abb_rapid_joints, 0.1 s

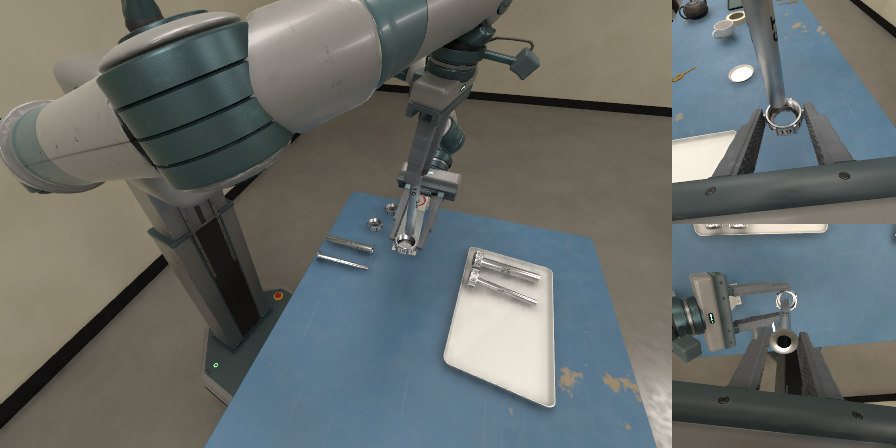R joints 108 1 -88 79 -66 97 -97, 546 110 395, -13 0 -99, -6 -100 1, 36. L joints 83 58 -100 114 -53 32 -59, 545 114 220, 6 -84 -54, -100 -8 0, 51. Torso joints 815. Base. Camera 681 -342 690, -42 60 -68, 84 54 -4
T_ROB_R: MoveAbsJ [107.8,1.1,-87.9,79.1,-65.9,96.7,-96.8], vmax, fine, tool0;
T_ROB_R: g_MoveTo 35.5;
T_ROB_L: MoveAbsJ [83.2,58.2,-100.1,114.3,-53.0,32.5,-58.6], vmax, fine, tool0;
T_ROB_L: g_MoveTo 51.2;
Set_torso [814.5];
Set_base [0.0,0.0,0.0];

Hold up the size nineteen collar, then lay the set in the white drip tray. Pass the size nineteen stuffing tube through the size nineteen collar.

T_ROB_R: MoveAbsJ [107.5,1.4,-88.0,79.5,-66.1,96.3,-96.5], vmax, fine, tool0;
T_ROB_R: g_MoveTo 34.4;
T_ROB_L: MoveAbsJ [83.2,58.2,-100.0,114.3,-52.9,32.5,-58.7], vmax, fine, tool0;
T_ROB_L: g_MoveTo 41.3;
Set_base [0.2,-0.1,0.0];
